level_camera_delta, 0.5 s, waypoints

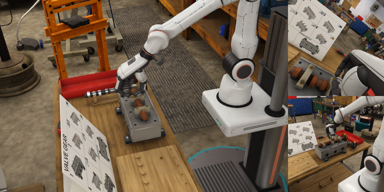R -96 806 1190, 1 100 -1, -99 1 -14, 2, tips 25 49 155, 25 84 157, 9 61 104, -14 58 93, -30 56 83. Base. Camera 958, -3 56 83, 100 5 0

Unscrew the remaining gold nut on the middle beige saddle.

R501499501501550500500t500500500i500499500m500501501r500499501l500500501
